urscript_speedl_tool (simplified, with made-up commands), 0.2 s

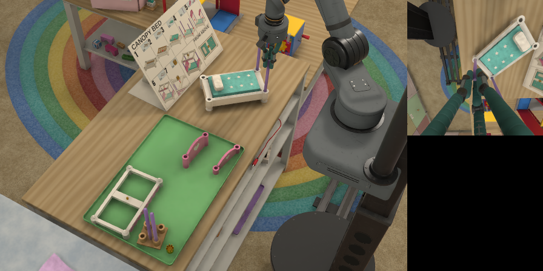R 228 1292 1359, 1 100 0, -98 1 -20, 10. Base. Camera 1496, -1 78 62, 100 1 0

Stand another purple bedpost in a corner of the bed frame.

speedl(in_tool([0.000, 0.000, -0.007, 0.01, 0.01, 0.00]), a=5)
rq_move(200)
set_base([0.000, 0.000, 0.00])
